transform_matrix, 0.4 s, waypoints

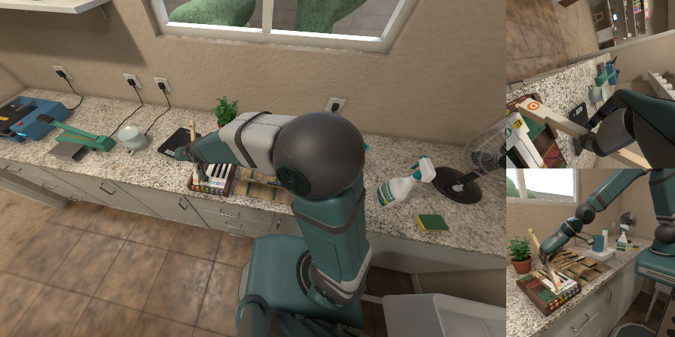R 386 500 208, 53 4 -84, -5 100 2, 1, tips 15 35 124, 16 57 126, 7 44 64. Base. Head 10 56. Camera 10 186 757, 55 10 -83, 17 -98 0
matrix: -0.844 -0.053 0.534 0.386 -0.034 0.998 0.045 0.500 -0.535 0.020 -0.844 0.208; gripper: 0.001; thumb: 0.015 0.035 0.124; index: 0.016 0.057 0.126; middle: 0.007 0.044 0.064
base: 0.000 0.000 0.000
head: 0.175 0.977

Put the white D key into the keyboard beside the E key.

matrix: -0.760 -0.061 0.647 0.449 -0.022 0.997 0.069 0.506 -0.650 0.038 -0.759 0.119; thumb: 0.016 0.046 0.121; index: 0.018 0.045 0.122; middle: 0.007 0.044 0.063
